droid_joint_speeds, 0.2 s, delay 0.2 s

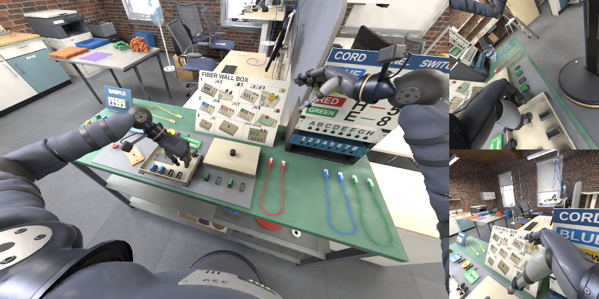R joints 57 44 -31 108 -107 58 -131, 586 -114 333, 12 75 -66, 95 11 30, 96, tips 15 -12 123, 21 106 124, 4 106 125, -13 107 122, -28 104 102. L joints 51 68 -58 107 110 -71 -65, 424 254 75, -1 -3 -100, 7 100 -3, 10, tips 15 -29 125, 15 -65 126, 6 -43 74, -10 -40 66, -22 -39 59. Torso joints 704. Base. Camera 126 17 562, 64 14 -76, 21 -98 0

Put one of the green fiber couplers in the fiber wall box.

[0.00, 0.00, 0.00, 0.00, 0.00, 0.00, 0.00, 0.00, 0.000, 0.000, 0.000, 0.000, 0.000, 0.000, 0.000, 0.000, 0.000, 0.000, 0.000, 0.000, 0.000, 0.000, 0.000, 0.14, -0.46, -0.11, 0.03, -0.36, -0.02, 0.46, 0.90, 0.000, 0.000, 0.000, 0.000, 0.000, 0.000, 0.000, 0.000, 0.000, 0.000, 0.000, 0.000, 0.000, 0.000, 0.000, 0.000, 0.000, 0.000, 0.00]
